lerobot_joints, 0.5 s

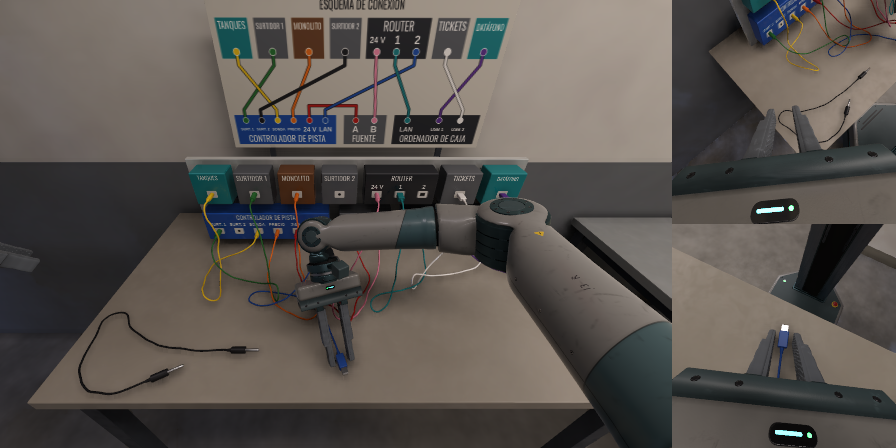R joints 84 10 -101 87 115 -96 -122, 450 -9 23, -55 -18 -82, -32 95 0, 30. L joints 53 99 -44 107 113 -66 -27, 505 554 246, 47 -33 -82, -57 -82 0, 30. Torso joints 648. Base. Head 0 36. Camera 140 1 589, 81 0 -59, 0 -100 0
{"right_j1.pos": 83.8, "right_j2.pos": 9.7, "right_j3.pos": -101.2, "right_j4.pos": 87.3, "right_j5.pos": 114.6, "right_j6.pos": -95.6, "right_j7.pos": -121.6, "right_grip.pos": 23, "left_j1.pos": 53.0, "left_j2.pos": 99.0, "left_j3.pos": -43.5, "left_j4.pos": 106.7, "left_j5.pos": 113.1, "left_j6.pos": -66.1, "left_j7.pos": -26.6, "left_grip.pos": 23, "t1.pos": 647.5, "forward.pos": 0.0, "left.pos": 0.0, "turn_left.pos": 0.0, "pan.pos": -0.1, "tilt.pos": 36.0}

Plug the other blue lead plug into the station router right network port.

{"right_j1.pos": 83.3, "right_j2.pos": 9.5, "right_j3.pos": -101.7, "right_j4.pos": 87.1, "right_j5.pos": 113.8, "right_j6.pos": -95.1, "right_j7.pos": -121.6, "right_grip.pos": 0, "left_j1.pos": 52.9, "left_j2.pos": 99.0, "left_j3.pos": -43.5, "left_j4.pos": 106.6, "left_j5.pos": 113.0, "left_j6.pos": -66.1, "left_j7.pos": -26.6, "left_grip.pos": 23, "t1.pos": 647.7, "forward.pos": 0.1, "left.pos": 0.0, "turn_left.pos": 0.0, "pan.pos": -0.2, "tilt.pos": 36.0}
